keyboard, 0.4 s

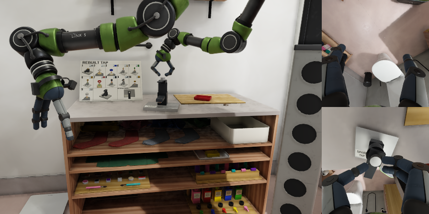R 13 151 1346, 0 100 0, 99 0 16, 26, tips 0 -22 129, 12 21 131, -12 21 130. L -293 215 595, 0 100 0, 81 0 -58, 126, tips 0 75 145, 12 -74 147, -12 -74 147. Base. Camera 344, 0 24 97, 100 -1 0

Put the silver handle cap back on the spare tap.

R> f14
